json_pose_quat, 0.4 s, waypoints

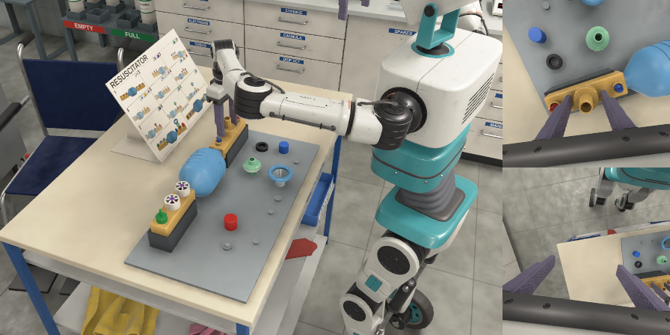R 406 -211 403, 0 0 -100, 0 100 0, 128. L 574 209 112, 0 0 -100, -14 99 0, 60. Base. Camera -293 1119 984, 50 -59 -64, -77 -64 -1
{"right": {"position": [0.406, -0.211, 0.403], "rotation": [0.001, 0.001, 1.000, 0.001], "gripper": 0.128}, "left": {"position": [0.574, 0.209, 0.112], "rotation": [0.001, 0.068, -0.998, 0.000], "gripper": 0.060}, "base": [0.000, 0.000, 0.000]}

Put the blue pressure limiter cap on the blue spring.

{"left": {"position": [0.568, 0.203, 0.177], "rotation": [-0.001, 0.101, -0.995, 0.001]}}
